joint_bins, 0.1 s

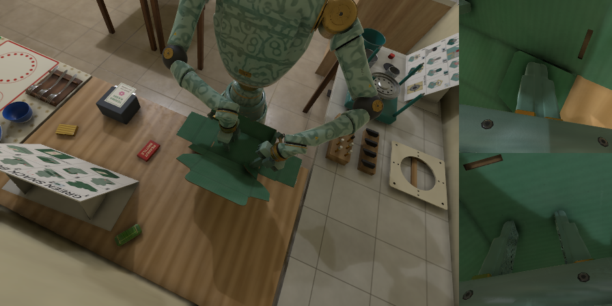R joints 62 4 -81 79 84 -94 11, 437 67 776, 1 17 -98, -100 1 0, 42. L joints 52 52 -67 99 89 -58 50, 493 193 799, 23 -47 -85, 13 88 -45, 0. Torso joints 310. Base. Camera 886 160 1587, -45 -8 -89, -40 91 12

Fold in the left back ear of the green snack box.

128 128 128 128 128 128 127 97 125 137 130 142 123 133 124 35 128 128 128 128
